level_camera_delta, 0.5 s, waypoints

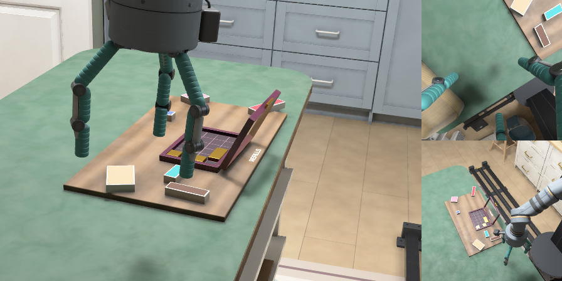R -67 340 715, -8 100 -5, 20 7 98, 128. Camera 494, 2 41 91, 100 -4 0

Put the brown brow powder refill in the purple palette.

R507510521496485502487
